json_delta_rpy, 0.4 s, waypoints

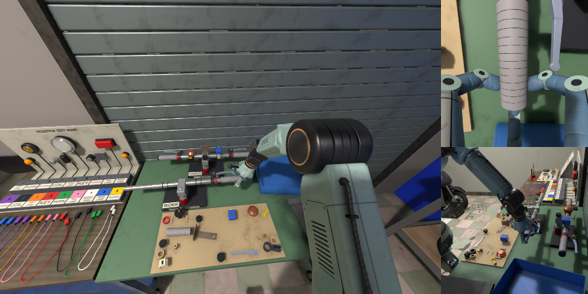R 549 100 96, 11 31 -94, 91 -42 -4, 26, tips 0 -24 130, 18 12 131, -16 9 129. Base. Camera 57 206 740, 77 -2 -64, -3 -100 0

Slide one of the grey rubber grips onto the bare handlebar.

{"arm": {"position": {"x": -0.2, "y": 5.0, "z": -6.6}, "rotation": {"roll": 0.0, "pitch": 0.2, "yaw": -0.1}, "grip": 0.07, "thumb": {"thumb_x": 0.0, "thumb_y": 10.4, "thumb_z": -5.3}, "index": {"index_x": -19.3, "index_y": -12.8, "index_z": -15.6}, "middle": {"middle_x": 20.0, "middle_y": -11.0, "middle_z": -13.0}}, "base": {"forward": 0.1, "left": -0.1, "turn_left": 0.0}}
